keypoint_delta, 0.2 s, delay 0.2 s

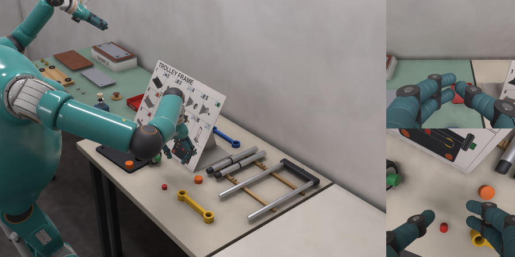R -61 969 1413, 3 100 4, 93 -1 -38, 40, tips 0 -29 145, 12 28 147, -12 28 147. L -374 682 1951, 65 63 42, 55 -1 -84, 0, tips 0 14 144, 12 -1 146, -12 -1 146. Base. Camera 1823, 0 52 86, 100 1 0

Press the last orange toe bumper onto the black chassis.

R566496481502500508501500486t500500500i500500500m500500500 L500500500t500490496i500507496m500507496 B500500500
